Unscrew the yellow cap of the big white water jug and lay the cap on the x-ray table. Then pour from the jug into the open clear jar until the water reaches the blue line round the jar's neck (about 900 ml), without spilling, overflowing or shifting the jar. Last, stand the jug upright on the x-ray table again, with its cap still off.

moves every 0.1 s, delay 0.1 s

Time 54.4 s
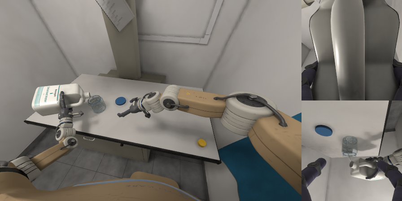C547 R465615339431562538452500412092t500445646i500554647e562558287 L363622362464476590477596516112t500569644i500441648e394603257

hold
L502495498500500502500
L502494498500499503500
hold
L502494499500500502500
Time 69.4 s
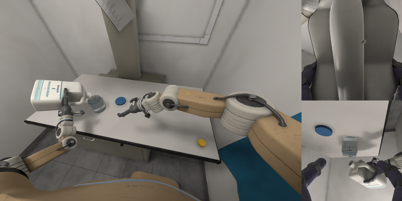C547 R464615339431562538452500412092t500445646i500554647e562558287 L367616362464476590454589506111t500568645i500440648e389600257

hold
hold
hold
hold
hold
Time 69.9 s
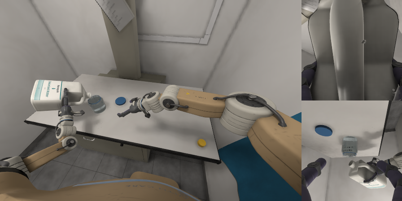C547 R464615339431562538452500412092t500445646i500554647e562558287 L367616362464476590454589506111t500568645i500440648e389600257

hold
hold
hold
hold
hold
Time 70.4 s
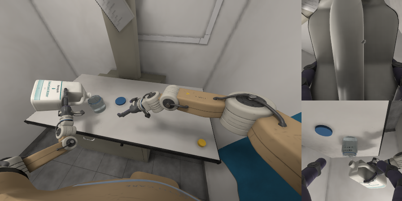C547 R464615339431562538452500412092t500445646i500554647e562558288 L367616362464476590454589506111t500568645i500440648e389600257

hold
hold
hold
hold
hold
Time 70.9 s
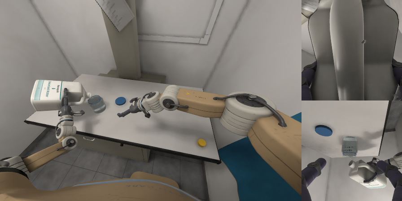C547 R464615339431562538452500412092t500445646i500554647e562558288 L367616362464476590454589506111t500568645i500440648e389600257

hold
hold
hold
hold
hold
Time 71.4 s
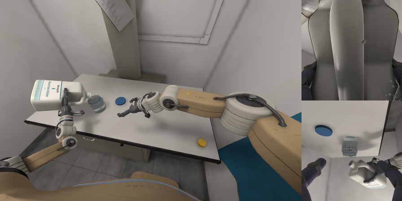C547 R464615339431562538452500412092t500445646i500554647e562558288 L367616362464476590454589506111t500568645i500440648e389600257

hold
hold
hold
hold
hold
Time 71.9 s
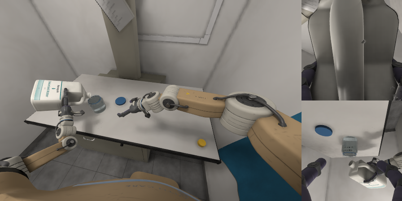C547 R464615339431562538452500412092t500445646i500554647e562558288 L367616362464476590454589506111t500568645i500440648e389600257

hold
hold
hold
hold
hold
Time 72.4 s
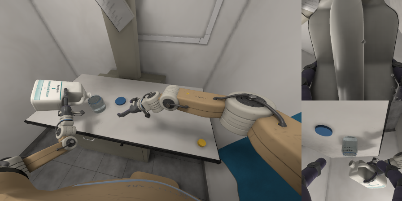C547 R464615339431562538452500412092t500445646i500554647e562558288 L367616362464476590454589506111t500568645i500440648e389600257

hold
hold
hold
hold
hold
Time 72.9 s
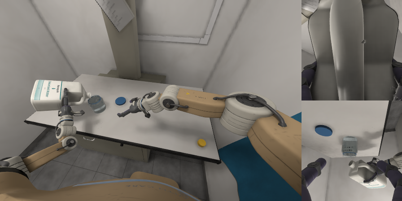C547 R464615339431562538452500412092t500445646i500554647e562558288 L367616362464476590454589506111t500568645i500440648e389600257

hold
hold
hold
hold
hold
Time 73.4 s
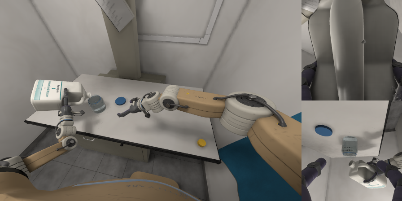C547 R464615339431562538452500412092t500445646i500554647e562558288 L367616362464476590454589506111t500568645i500440648e389600257

hold
hold
hold
hold
hold
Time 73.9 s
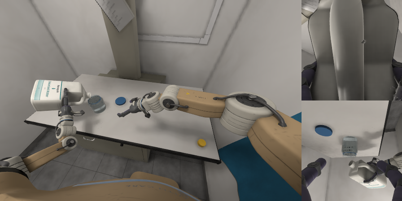C547 R464615339431562538452500412092t500445646i500554647e562558288 L367616362464476590454589506111t500568645i500440648e389600257

hold
hold
hold
hold
hold
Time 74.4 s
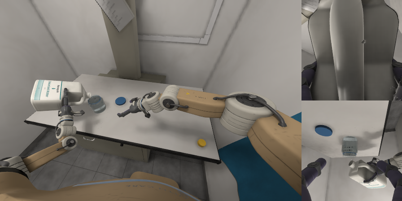C547 R464615339431562538452500412092t500445646i500554647e562558288 L367616362464476590454589506111t500568645i500440648e389600257

hold
hold
hold
hold
hold
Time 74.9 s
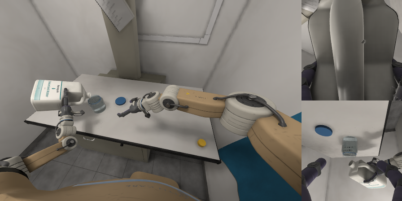C547 R464615339431562538452500412092t500445646i500554647e562558288 L367616362464476590454589506111t500568645i500440648e389600257

hold
hold
hold
hold
hold
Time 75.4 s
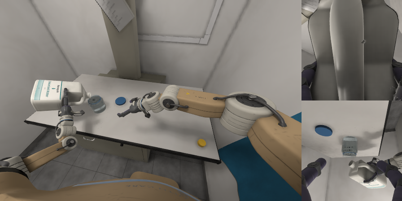C547 R464615339431562538452500412092t500445646i500554647e562558288 L367616362464476590454589506111t500568645i500440648e389600257

hold
hold
hold
hold
hold
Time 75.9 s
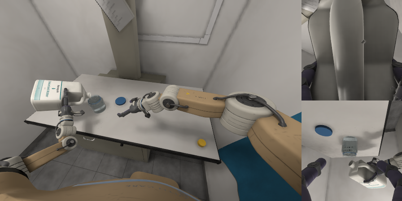C547 R464615339431562538452500412092t500445646i500554647e562558288 L367616362464476590454589506111t500568645i500440648e389600257

hold
hold
hold
hold
hold
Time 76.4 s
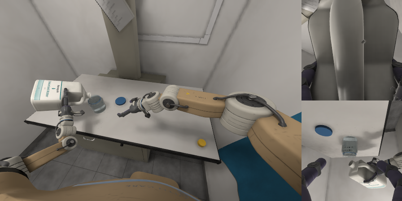C547 R464615339431562538452500412092t500445646i500554647e562558288 L367616362464476590454589506111t500568645i500440648e389600257

hold
hold
hold
hold
hold
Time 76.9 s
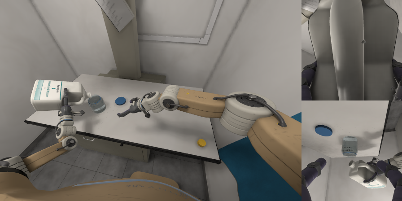C547 R464615339431562538452500412092t500445646i500554647e562558288 L367616362464476590454589506111t500568645i500440648e389600257

hold
L496503499502502494500
L492509499505503488500
L491512499506504485500
L492511499507504485500
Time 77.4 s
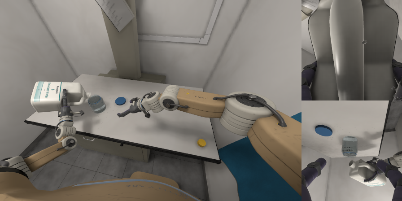C547 R467614340431562538452500413092t500445646i500554647e564557287 L368618363464476590462592510111t500568645i500440648e393600258

L492509499506504485500
L494507500505503486500
L497503500503502491500
hold
hold
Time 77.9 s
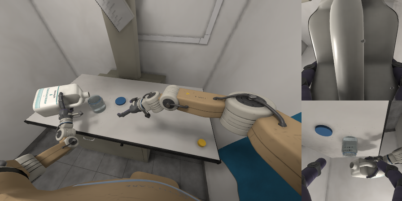C547 R464615339431562538452500412092t500445646i500554647e562558288 L361624363464476590486597520111t500568645i500440648e396604260

hold
hold
hold
L500496499
hold
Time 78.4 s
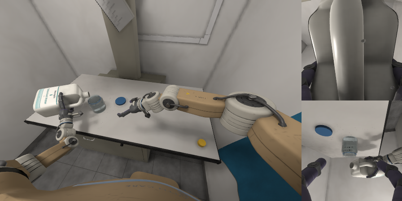C547 R464615339431562538452500412092t500445646i500554647e562558288 L361625363464476590487597520111t500568645i500440648e396604260

hold
hold
hold
hold
hold
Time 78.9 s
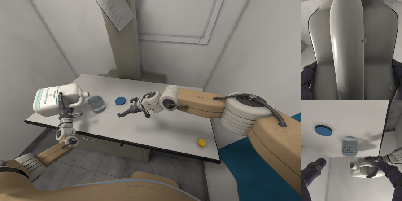C547 R464615339431562538452500412092t500445646i500554647e562558288 L361624363464476590487597520111t500568645i500440648e396604260

hold
hold
hold
hold
hold
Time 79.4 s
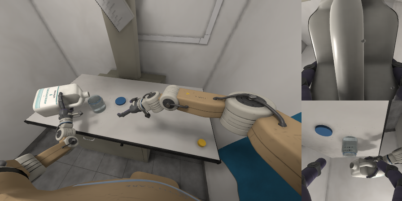C547 R464615339431562538452500412092t500445646i500554647e562558288 L361624363464476590487597520111t500568645i500440648e396604260

hold
hold
hold
hold
hold
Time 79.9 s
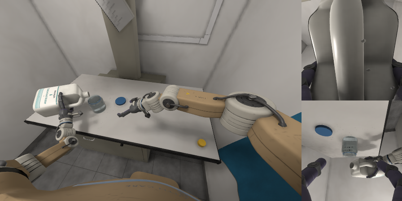C547 R464615339431562538452500412092t500445646i500554647e562558288 L361624363464476590487597520111t500568645i500440648e396604260

hold
hold
hold
hold
hold
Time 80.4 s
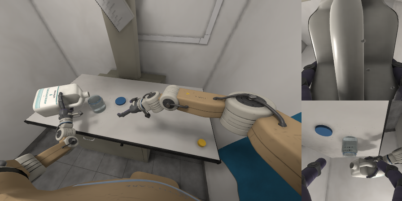C547 R464615339431562538452500412092t500445646i500554647e562558288 L361624363464476590487597520111t500568645i500440648e396604260

hold
hold
hold
hold
hold
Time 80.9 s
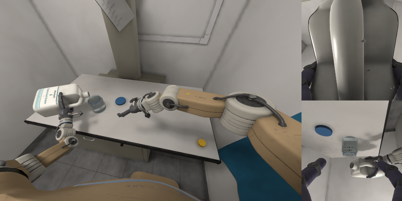C547 R464615339431562538452500412092t500445646i500554647e562558288 L361624363464476590487597520111t500568645i500440648e396604260

hold
hold
hold
hold
hold
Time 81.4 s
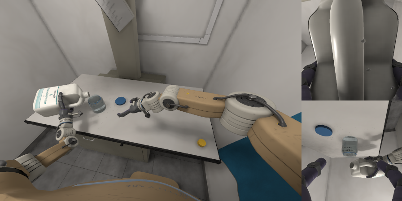C547 R464615339431562538452500412092t500445646i500554647e562558288 L361624363464476590487597520111t500568645i500440648e396604260

hold
hold
hold
hold
hold
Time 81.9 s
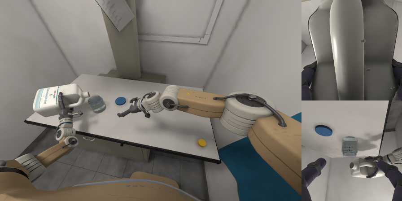C547 R464615339431562538452500412092t500445646i500554647e562558288 L361624363464476590487597520111t500568645i500440648e396604260

hold
hold
hold
hold
hold
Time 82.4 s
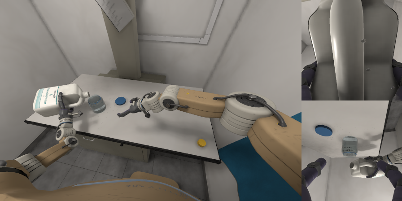C547 R464615339431562538452500412092t500445646i500554647e562558288 L361624363464476590487597520111t500568645i500440648e396604260

hold
hold
hold
hold
hold
